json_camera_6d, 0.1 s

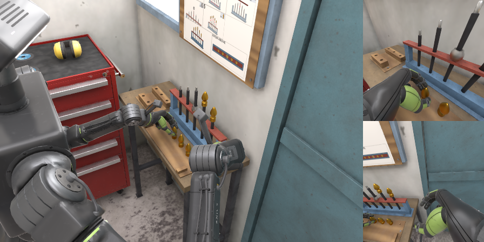R 105 86 838, -23 19 96, 95 -19 26, 40, tips 15 19 124, 24 75 125, 6 74 125, -10 40 66, -22 39 60. L -33 38 1213, 63 67 41, -12 60 -79, 24, tips 15 -28 124, 23 -67 125, 6 -67 125, -10 -40 66, -22 -39 60. Base. Camera 818, 1 -79 -61
{"right": {"position": [0.105, 0.086, 0.838], "rotation": [-0.227, -0.964, 0.135, 0.946, -0.186, 0.264], "gripper": 0.040, "thumb": [0.015, 0.019, 0.124], "index": [0.024, 0.075, 0.125], "middle": [0.006, 0.074, 0.125], "ring": [-0.010, 0.040, 0.066], "little": [-0.022, 0.039, 0.060]}, "left": {"position": [-0.033, 0.038, 1.213], "rotation": [0.771, -0.446, -0.455, -0.122, 0.598, -0.792], "gripper": 0.024, "thumb": [0.015, -0.028, 0.124], "index": [0.023, -0.067, 0.125], "middle": [0.006, -0.067, 0.125], "ring": [-0.010, -0.040, 0.066], "little": [-0.022, -0.039, 0.060]}, "base": [0.000, 0.000, 0.000]}

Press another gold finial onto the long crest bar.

{"right": {"position": [0.105, 0.086, 0.838], "rotation": [-0.227, -0.965, 0.134, 0.946, -0.186, 0.264], "gripper": 0.041, "thumb": [0.016, 0.019, 0.124], "index": [0.024, 0.075, 0.125], "middle": [0.006, 0.074, 0.125], "ring": [-0.010, 0.040, 0.066], "little": [-0.021, 0.039, 0.060]}, "left": {"position": [-0.033, 0.038, 1.213], "rotation": [0.771, -0.446, -0.455, -0.122, 0.598, -0.792], "gripper": 0.016, "thumb": [0.015, -0.032, 0.124], "index": [0.023, -0.064, 0.125], "middle": [0.006, -0.062, 0.125], "ring": [-0.010, -0.040, 0.066], "little": [-0.021, -0.039, 0.059]}, "base": [0.000, 0.000, 0.000]}
